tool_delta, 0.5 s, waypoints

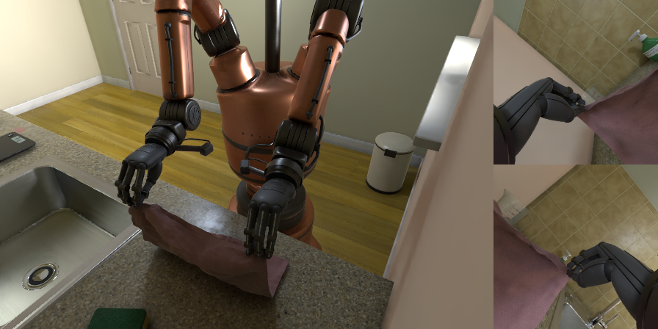R -211 382 429, -22 77 -60, -26 -64 -73, 0, tips 13 38 102, 18 48 105, 3 48 104, -10 45 102. L 0 379 313, -22 76 -61, 26 65 72, 0, tips 13 -37 103, 18 -45 105, 3 -44 103, -11 -41 103. Camera 569, -2 58 81, 100 3 0

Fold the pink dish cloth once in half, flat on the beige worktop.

R495430538509503497500t502512494i499490496m500497499r500500500 L497573524491497497500t502483491i498513494m500503499r500499500
